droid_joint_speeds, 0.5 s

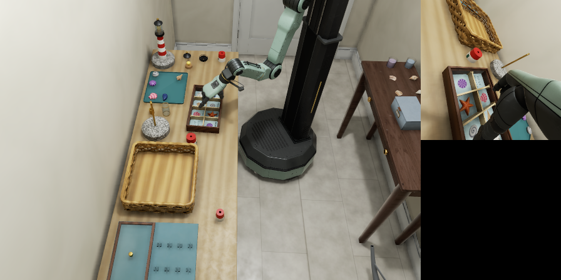R joints -22 11 116 -20 -93 -1, 587 130 106, 3 -28 -96, 99 17 -2, 80, tips 19 -12 148, 19 121 150, 8 52 89, -13 48 80. Torso joints 633. Base. Camera 1041 1440 1522, -20 -59 -79, -94 33 0

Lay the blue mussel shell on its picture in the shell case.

[0.15, -0.05, 0.03, 0.04, 0.25, 0.08, 0.42, 0.000, 0.021, 0.002, 0.000, -0.028, 0.003, 0.000, 0.000, 0.000, 0.000, 0.000, 0.000, 0.000, 0.000, 0.000, 0.000]
